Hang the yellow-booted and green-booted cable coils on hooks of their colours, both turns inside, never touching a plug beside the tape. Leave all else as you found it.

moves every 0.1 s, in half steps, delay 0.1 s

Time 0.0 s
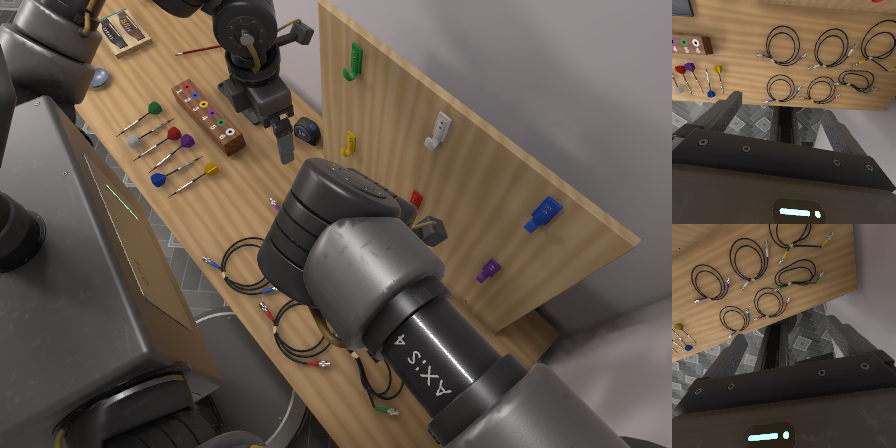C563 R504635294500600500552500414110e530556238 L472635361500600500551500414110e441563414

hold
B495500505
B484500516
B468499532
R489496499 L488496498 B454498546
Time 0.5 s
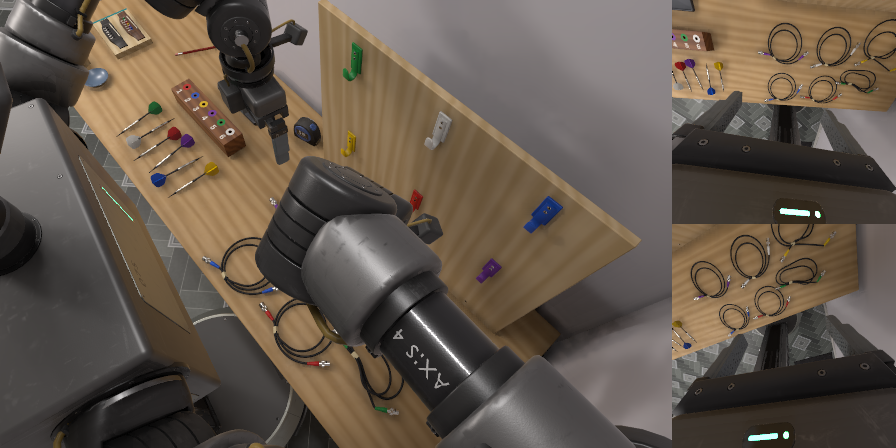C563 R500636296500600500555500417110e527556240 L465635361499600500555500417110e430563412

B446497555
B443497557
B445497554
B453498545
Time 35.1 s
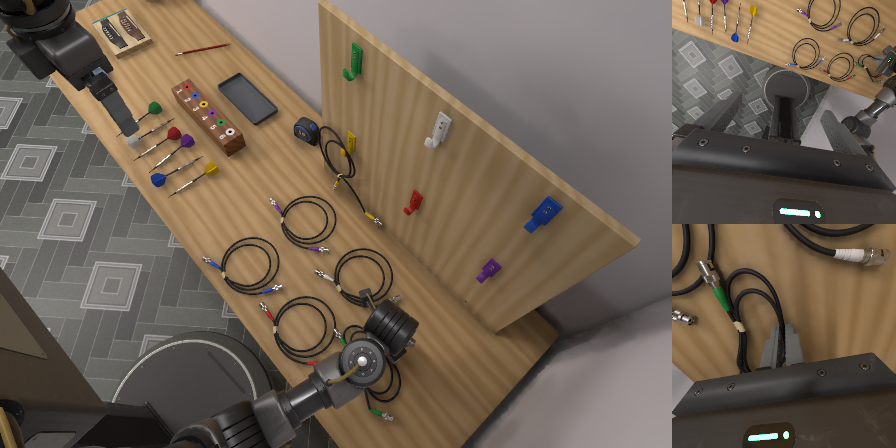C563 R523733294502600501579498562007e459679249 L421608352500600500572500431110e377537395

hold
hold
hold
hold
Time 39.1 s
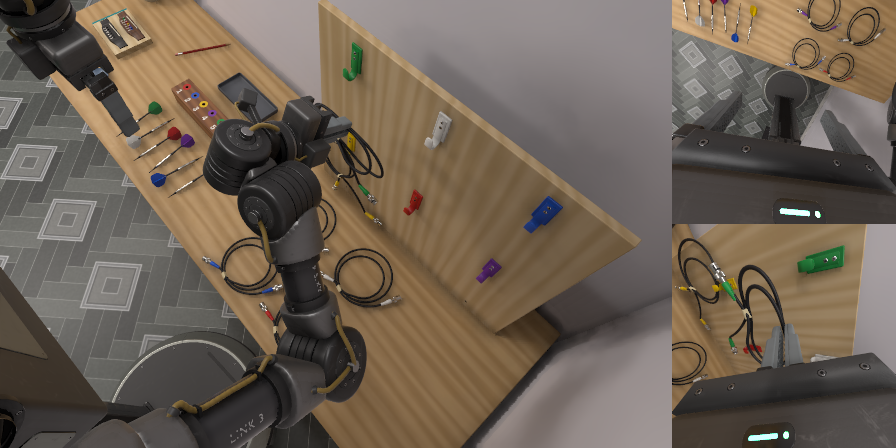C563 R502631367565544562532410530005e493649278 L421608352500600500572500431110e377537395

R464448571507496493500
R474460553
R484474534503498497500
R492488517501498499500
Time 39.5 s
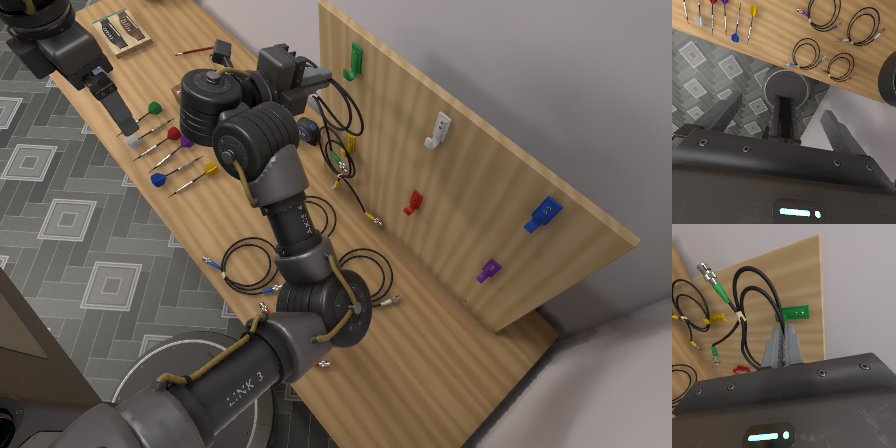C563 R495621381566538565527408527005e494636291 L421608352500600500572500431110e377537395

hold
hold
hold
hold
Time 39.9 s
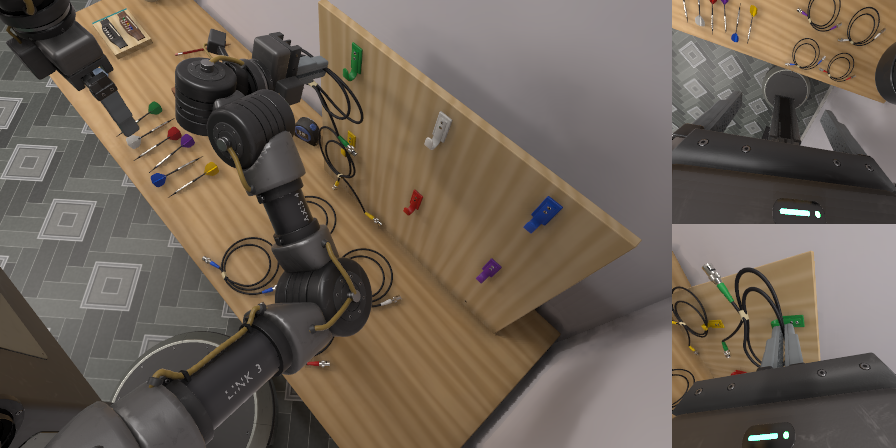C563 R494619384565538566526407527005e494634293 L421608352500600500572500431110e377537395

hold
hold
hold
hold
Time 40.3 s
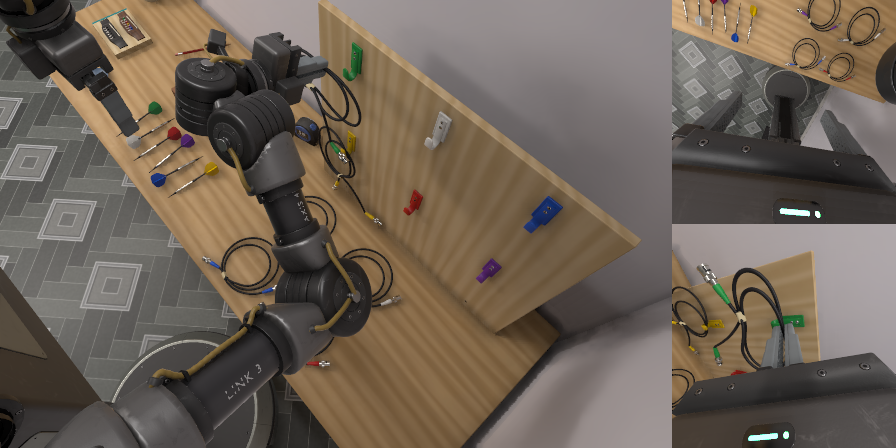C563 R494619384565538566526407527005e494634293 L421608352500600500572500431110e377537395

hold
hold
hold
hold
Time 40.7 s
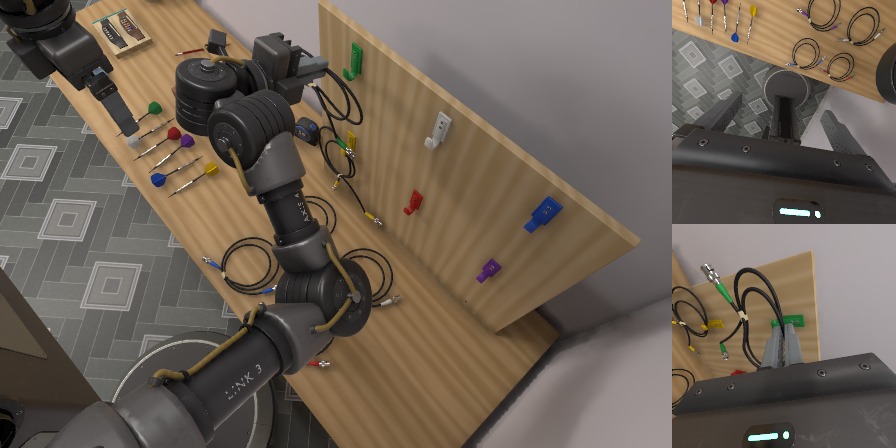C563 R494619384565538566526407527005e494634293 L421608352500600500572500431110e377537395

hold
hold
hold
hold
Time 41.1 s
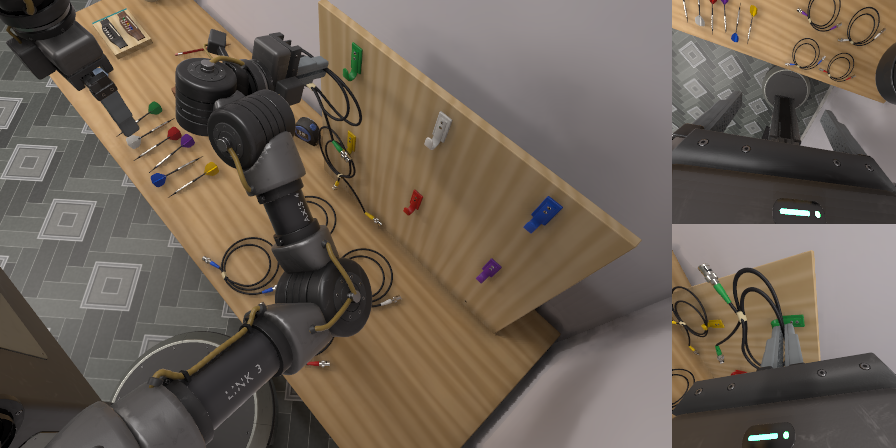C563 R494619384566538566526407527005e494634293 L421608352500600500572500431110e377537395

hold
hold
hold
hold
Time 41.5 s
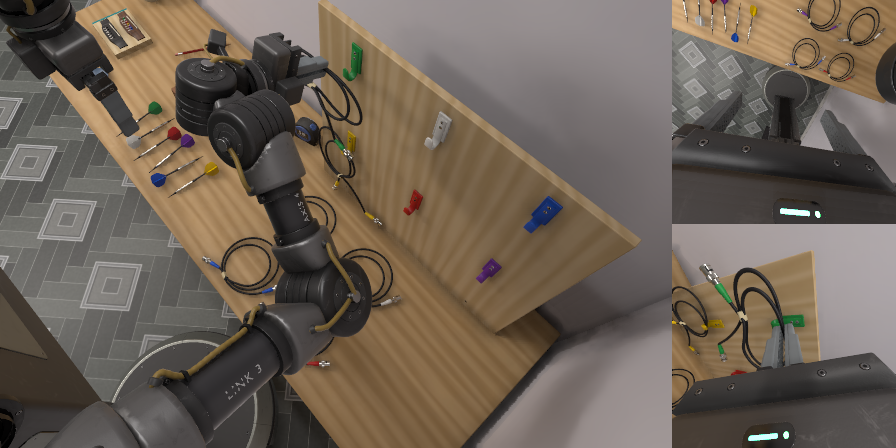C563 R494619384566538566526407527005e494634293 L421608352500600500572500431110e377537395

hold
hold
hold
hold
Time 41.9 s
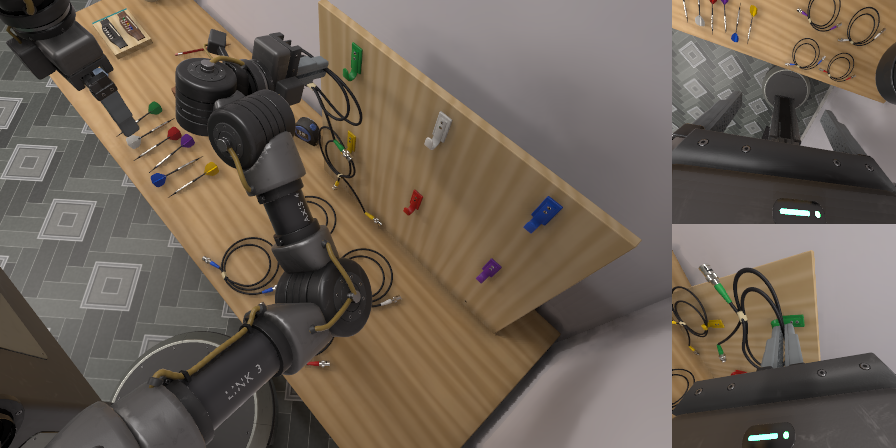C563 R494619384565538566526407527005e494634293 L421608352500600500572500431110e377537395

hold
hold
hold
hold
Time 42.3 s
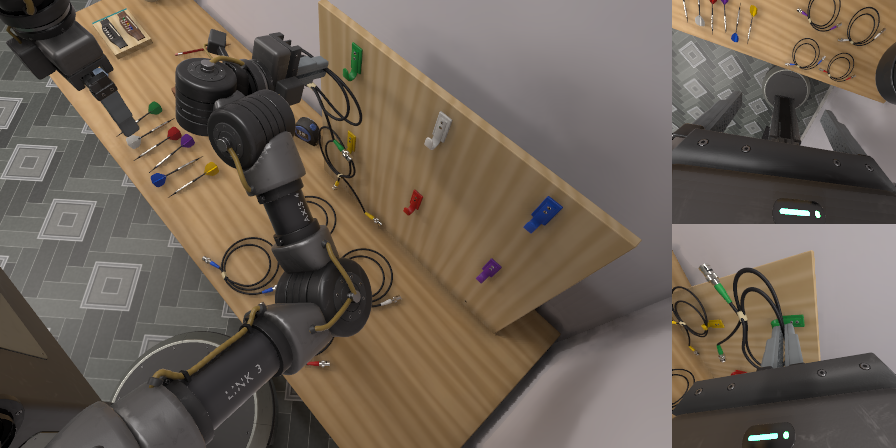C563 R494619384565538566526407527005e494634293 L421608352500600500572500431110e377537395

hold
hold
hold
hold
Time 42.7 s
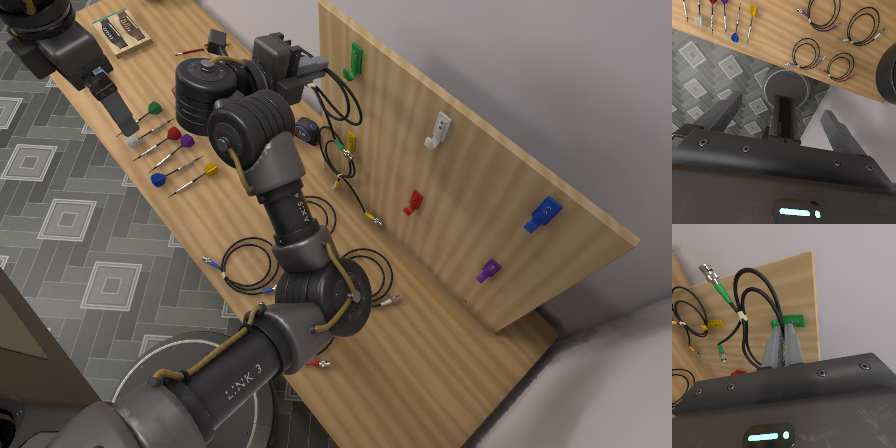C563 R494619384565538566526407527005e494634293 L421608352500600500572500431110e377537395

hold
hold
hold
hold
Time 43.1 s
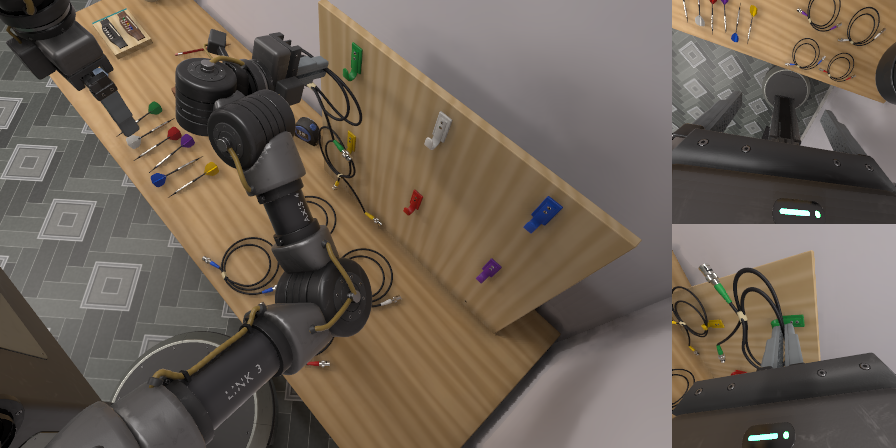C563 R494619384565538566526407527005e494634293 L421608352500600500572500431110e377537395

R506498503
R513498510
R524498521
R533500529
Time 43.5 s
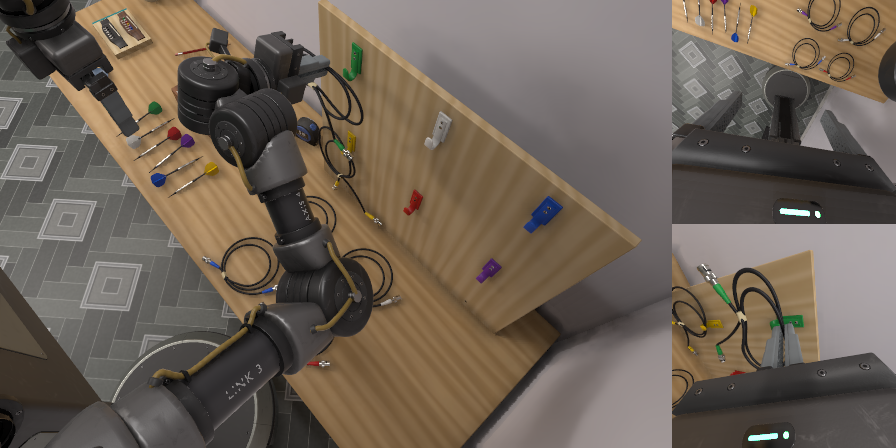C563 R495619384566538566526407527005e495633293 L421608352500600500572500431110e377537395

R536500532
R533502532
R523504528
R513510524
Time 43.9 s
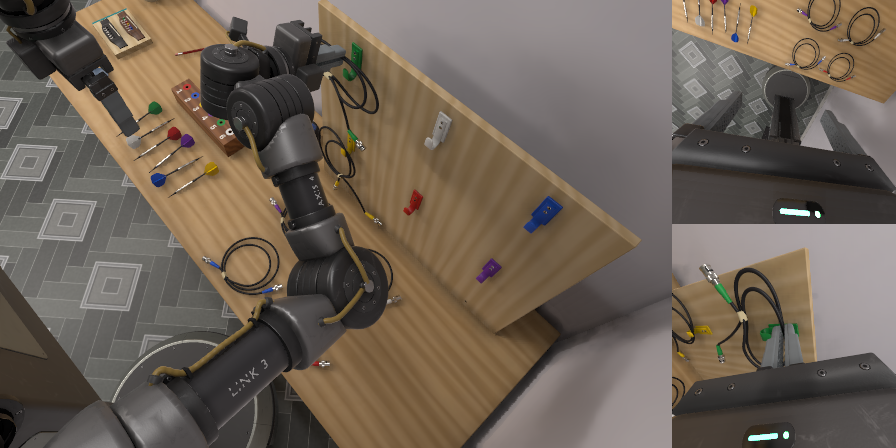C563 R501619391566538565526407527005e499626294 L421608352500600500572500431110e377537395

R502516516
R499524510
R499530504
R499530501
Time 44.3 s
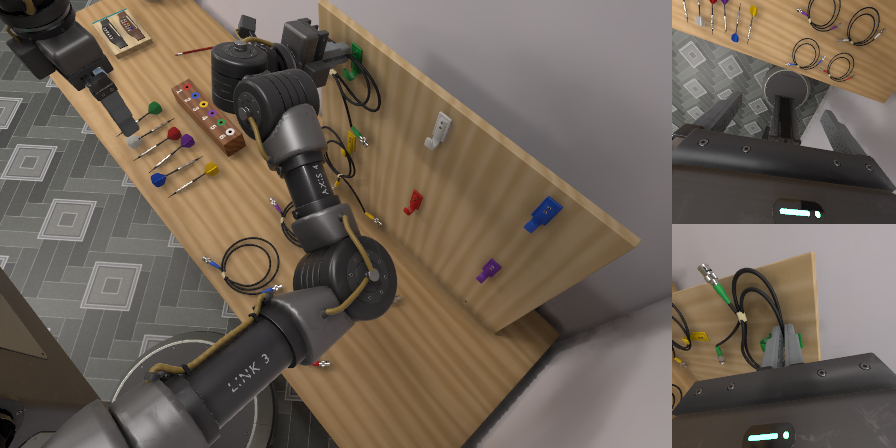C563 R503622394566537565526407527005e501622294 L421608352500600500572500431110e377537395

R500524500
R500516500
R500508500
hold
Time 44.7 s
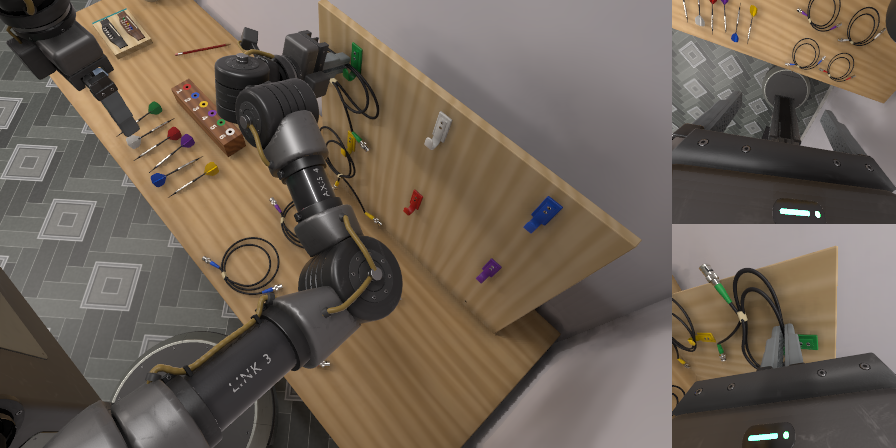C563 R503627394566538565526407527005e502621293 L421608352500600500572500431110e377537395

hold
hold
hold
hold
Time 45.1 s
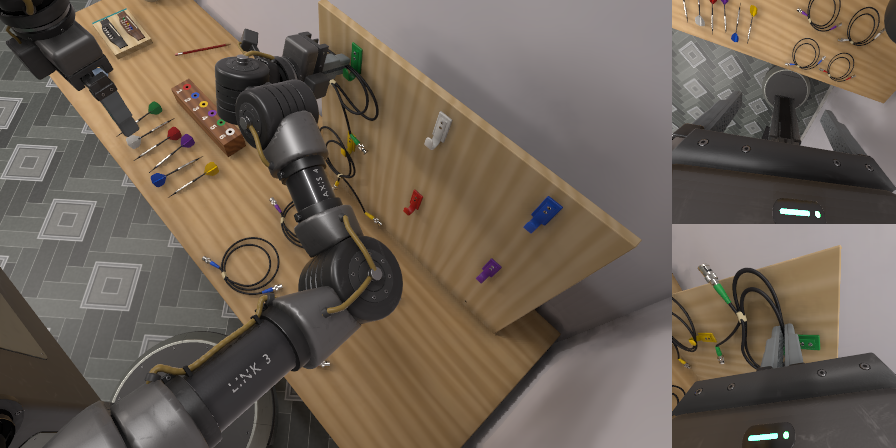C563 R503628395565538566526407527005e502621293 L421608352500600500572500431110e377537395

hold
hold
hold
hold
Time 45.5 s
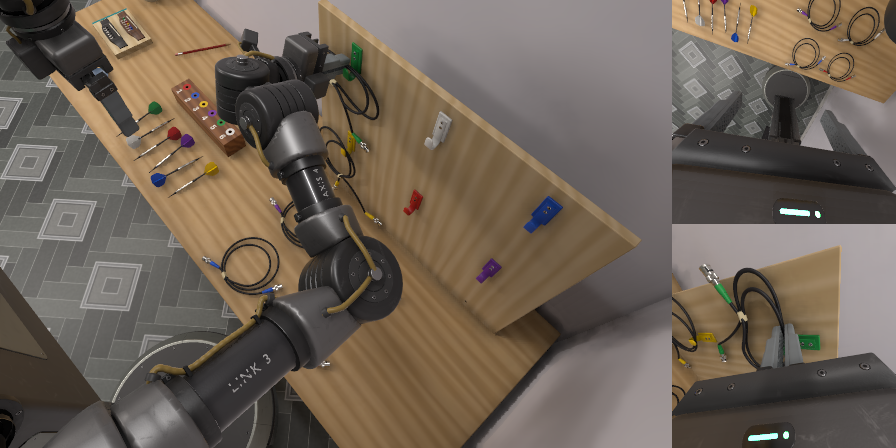C563 R502628395565538566526407527005e502621293 L421608352500600500572500431110e377537395

hold
hold
hold
hold
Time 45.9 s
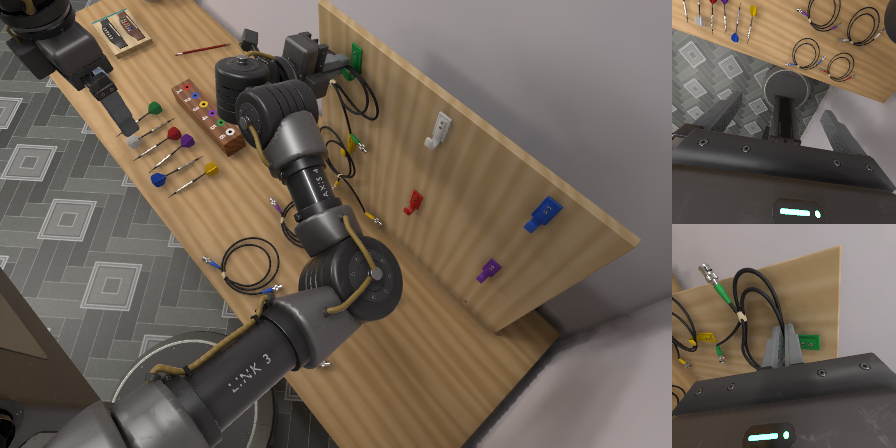C563 R502628395565538566526407527005e502621293 L421608352500600500572500431110e377537395

hold
hold
hold
R500502500500500500507
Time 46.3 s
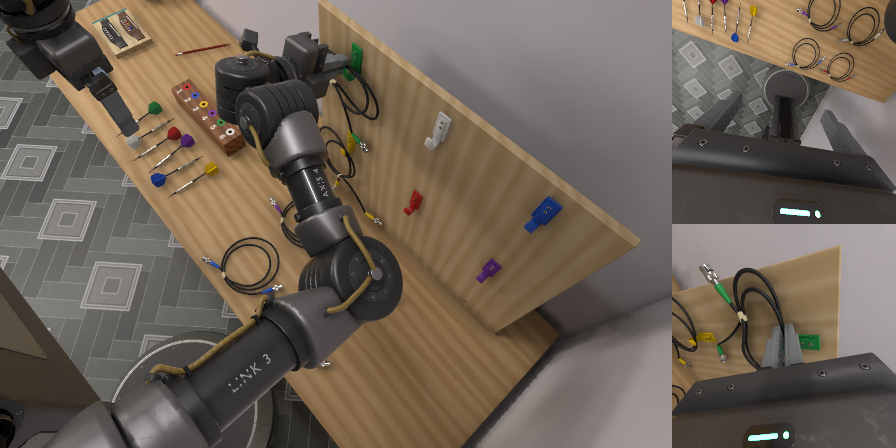C563 R502628395565538566526407527005e502621293 L421608352500600500572500431110e377537395

R500504500500500500510
R500508500
R501508499500500500512
R501506499
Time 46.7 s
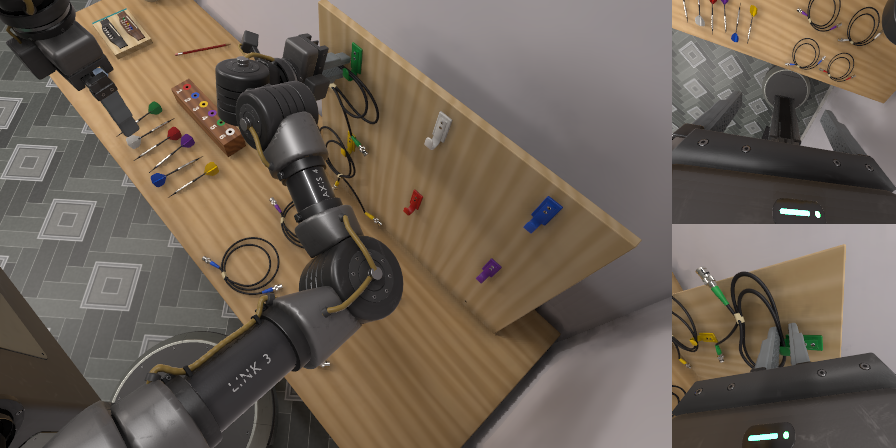C563 R502629394566538565527407527022e502621293 L421608352500600500572500431110e377537395

R501504501
hold
R499504499
R493500493
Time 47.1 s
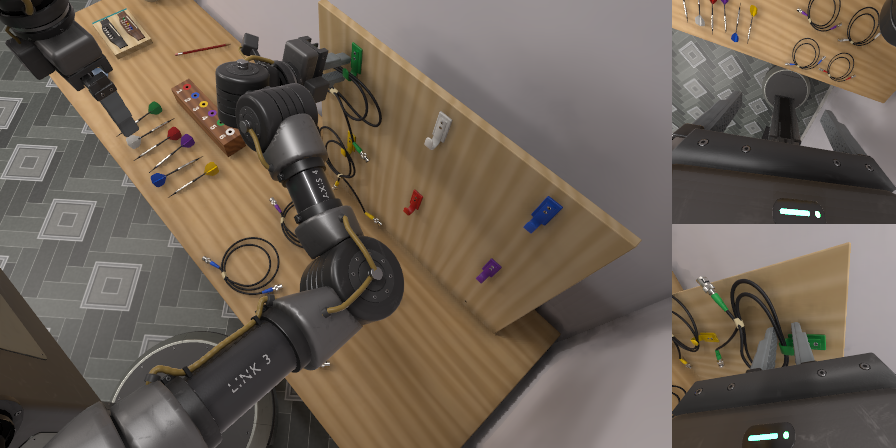C563 R502630394566538565526407527022e503621293 L421608352500600500572500431110e377537395

R481496485500500500506
R467490468
R458488451501498499535
R459490433503496497500
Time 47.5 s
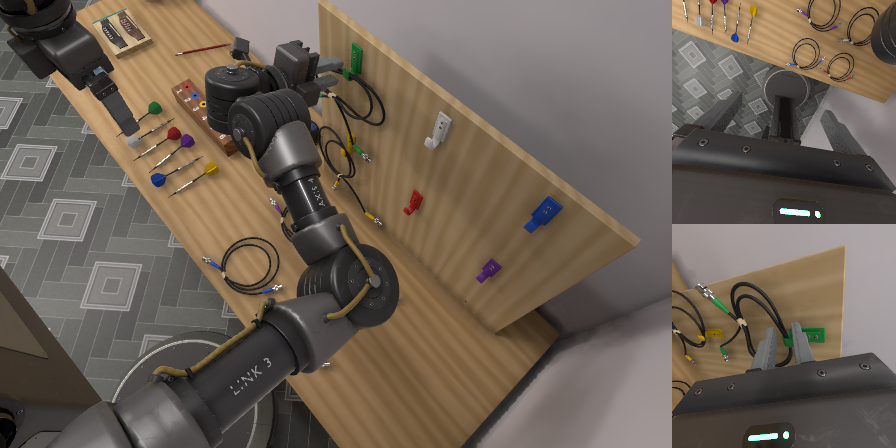C563 R498629390565538566526407527022e501624292 L421608352500600500572500431110e377537395

R467496419506492497540
R480502408506490497540e512558433
R489508408506488494540e521546426
R494508425506490494540
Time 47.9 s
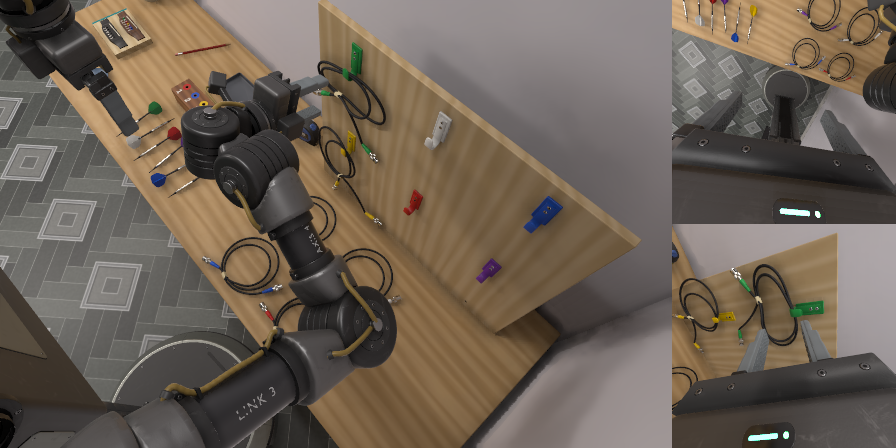C563 R492628372561533572522406525060e503638279 L421608352500600500572500431110e377537395

R498506451504492496540
R498502476501496499540
R498502493499500499528
hold
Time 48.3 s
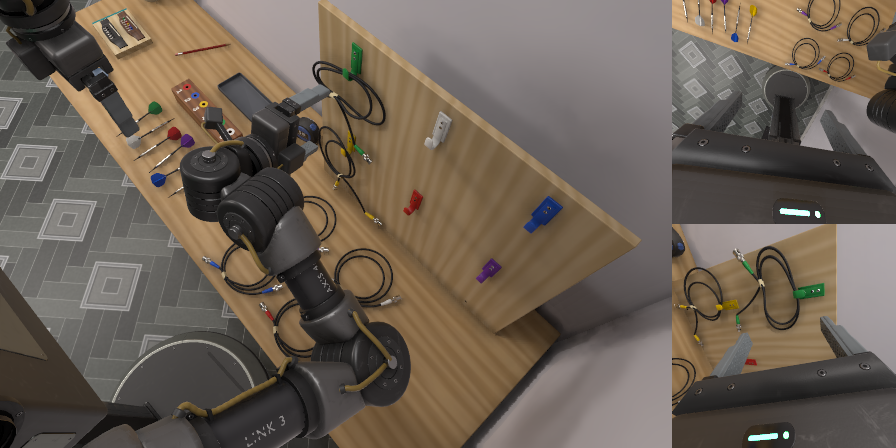C563 R492629365560531574519405524110e506640273 L421608352500600500572500431110e377537395

R499498501500500500500
hold
hold
hold
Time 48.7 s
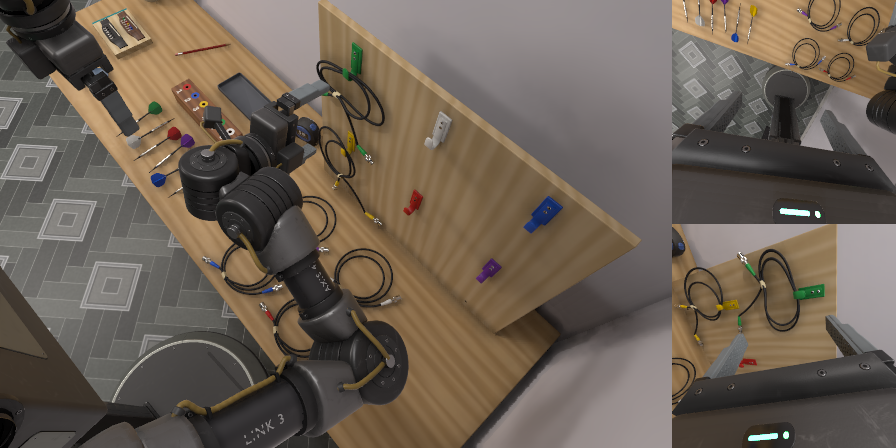C563 R492629365560531574519405524110e505640273 L421608352500600500572500431110e377537395

hold
hold
hold
R500500500
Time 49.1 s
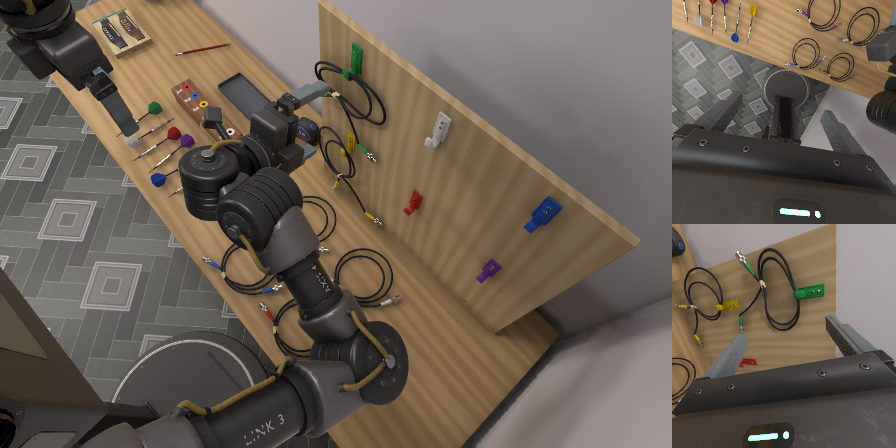C563 R492629365560531574519405524110e505640273 L421608352500600500572500431110e377537395

hold
hold
R500500500
hold
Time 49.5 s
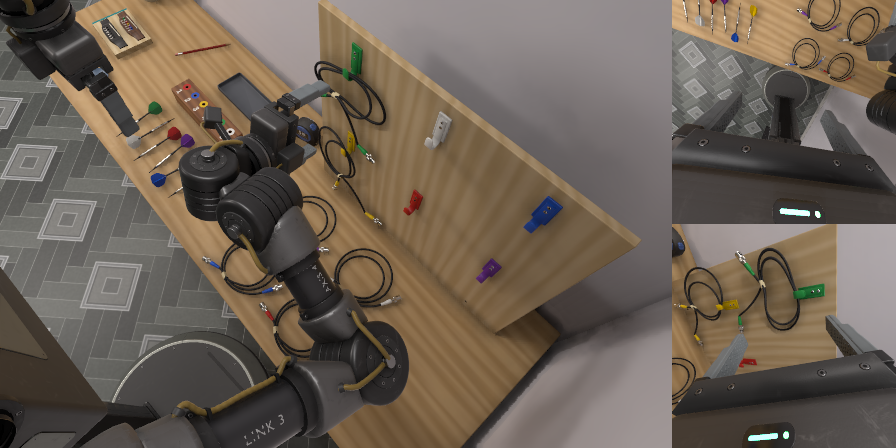C563 R492629365560531574519405524110e505640273 L421608352500600500572500431110e377537395

hold
hold
hold
hold
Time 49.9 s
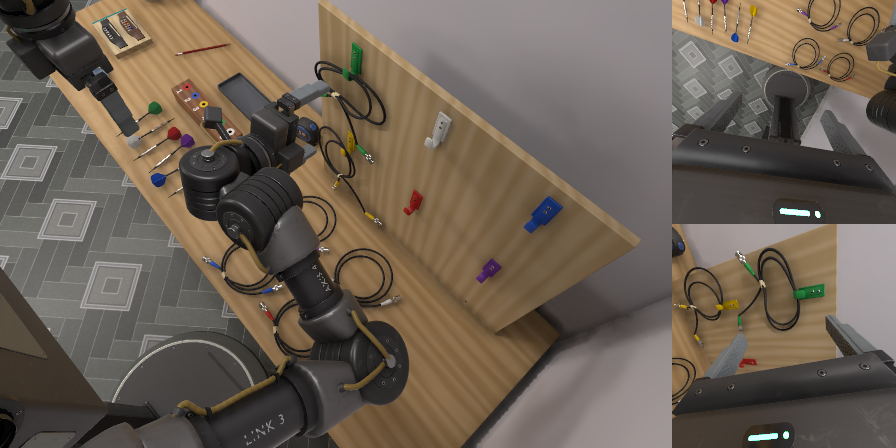C563 R492629365560531574519405524110e505640273 L421608352500600500572500431110e377537395

hold
hold
hold
hold
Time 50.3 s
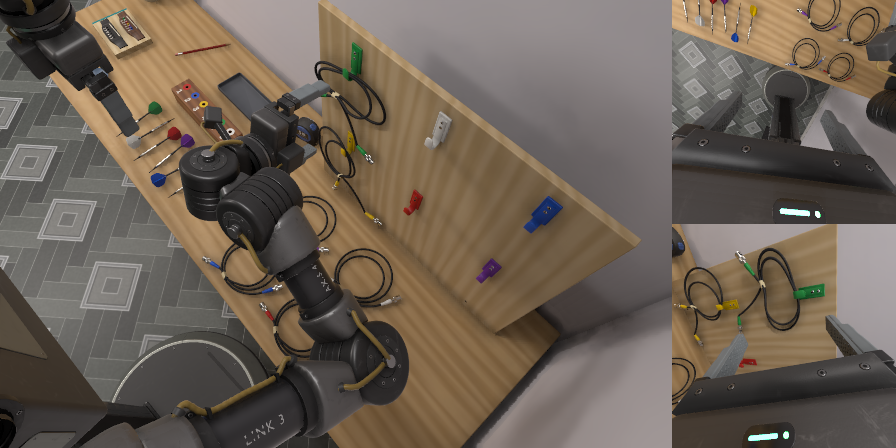C563 R492629365560531574519405524110e505640273 L421608352500600500572500431110e377537395

hold
hold
hold
hold
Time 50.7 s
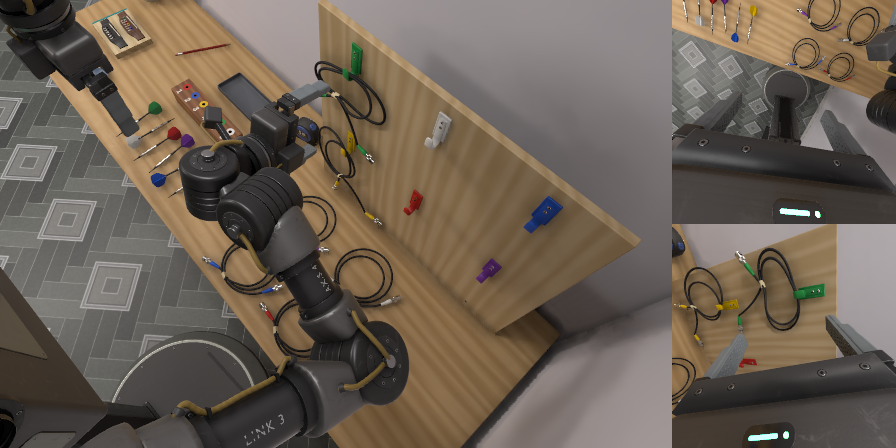C563 R492629365560531574519405524110e505640273 L421608352500600500572500431110e377537395

hold
hold
hold
hold
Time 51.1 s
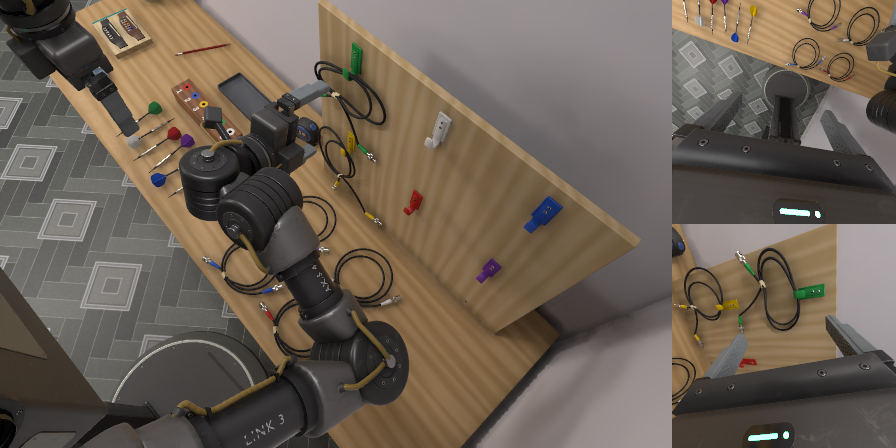C563 R492629365560531574519405524110e505640273 L421608352500600500572500431110e377537395

hold
hold
hold
hold
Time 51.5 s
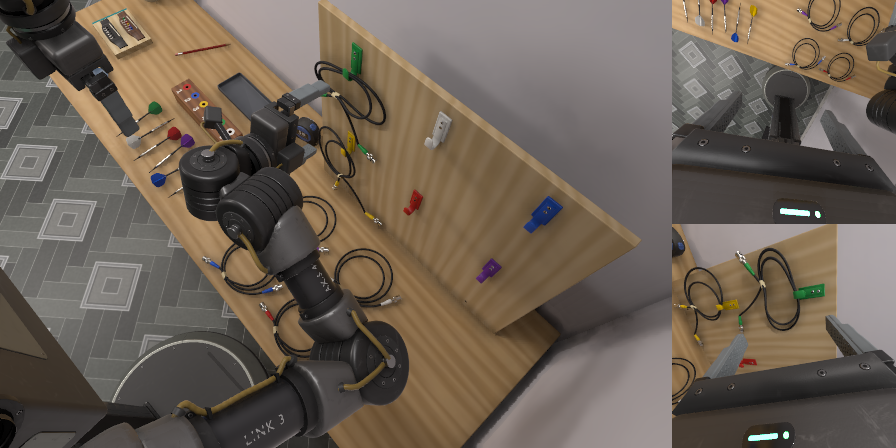C563 R492629365560531574519405524110e505640273 L421608352500600500572500431110e377537395

done
